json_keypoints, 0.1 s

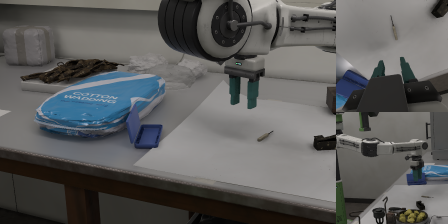R 640 452 121, 0 0 -100, 45 -89 0, 44. Camera 8 -732 559, 32 89 -33, 94 -34 -2
{"arm": {"points": [640.9, 452.3, 240.5, 626.1, 480.8, 120.6, 654.7, 423.8, 120.5]}}

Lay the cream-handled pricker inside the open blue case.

{"arm": {"points": [682.3, 458.2, 209.1, 665.5, 485.5, 89.1, 698.1, 430.7, 89.0]}}
